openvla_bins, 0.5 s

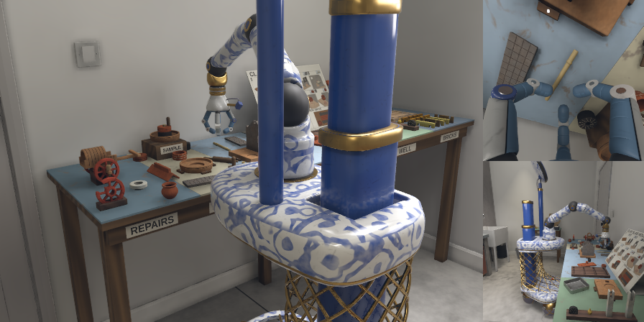R -84 -100 1653, 2 96 29, -86 16 -48, 34, tips 0 -26 132, 21 12 132, -21 12 132. Base. Camera 442, -3 -96 -29

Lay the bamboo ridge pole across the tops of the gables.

131 168 142 129 128 126 62 128 128 128 128 128 128 128 128 128 128 128 128
